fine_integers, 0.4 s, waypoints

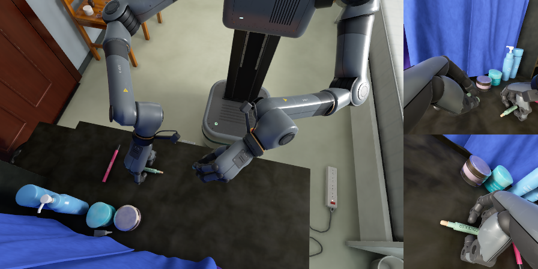R 638 -288 752, -1 1 -100, 95 -33 -1, 12, tips 17 27 107, 26 66 109, 6 44 75, -13 40 67. L 625 -103 894, 4 -72 -69, -94 21 -28, 0, tips 17 -40 123, 24 -55 124, 6 -59 125, -14 -43 56. Camera 801 -58 1462, -42 -10 -90, -22 98 0
63808,-28750,75168,-25493,-18186,83,1176,1695,2668,10726,2570,6607,10907,560,4382,7487,-1310,4017,6662,62511,-10278,89366,14887,-20859,9235,49,1690,-3990,12319,2420,-5490,12415,560,-5888,12453,-1359,-4316,5641

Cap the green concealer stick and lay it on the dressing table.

63829,-28730,74690,-25429,-18140,-3,1220,1682,2647,10734,2532,6662,10852,560,4359,7485,-1293,4017,6672,62511,-10305,89387,14903,-20875,9228,0,1749,-4724,12063,2419,-5312,12343,560,-5187,12115,-1338,-4230,5635
